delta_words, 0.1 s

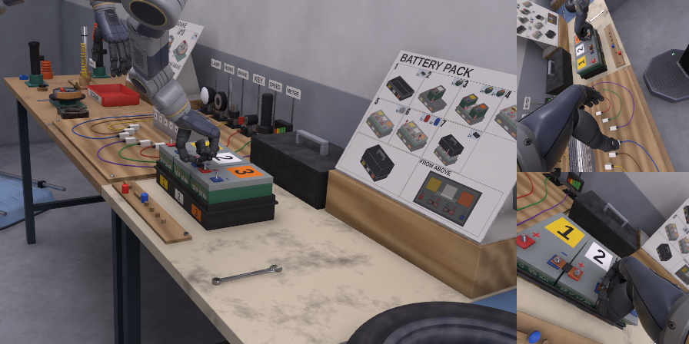R -109 431 1286, 0 100 1, 88 0 47, 0, tips 17 36 106, 19 57 108, 6 44 69, -10 40 61, -21 40 56. L -394 282 1646, -19 97 18, -69 -26 67, 85, tips 15 3 124, 21 -97 125, 4 -97 125, -12 -98 122, -27 -94 107. Base. Camera 534, 2 32 95, 100 -6 0

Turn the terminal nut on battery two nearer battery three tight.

R left 1 down 3 cw 10 open 1t503521487i505480486m500500497r500500498l500500498 L right 0 tipaway 0 open 1t500500499i500500500m500500500r500500500l499497499 B500500500
